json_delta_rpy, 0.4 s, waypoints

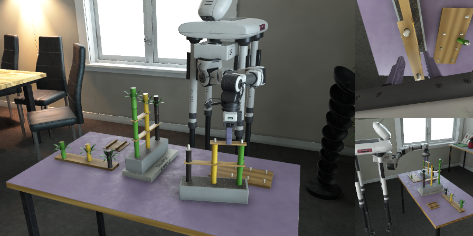R 789 294 265, 0 0 -100, -94 -33 0, 40. Base. Camera 1856 613 761, -84 -42 -35, -45 89 -1

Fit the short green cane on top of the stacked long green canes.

{"arm": {"position": {"x": -51.6, "y": -0.5, "z": 17.2}, "rotation": {"roll": 0.0, "pitch": 0.1, "yaw": 0.0}}}
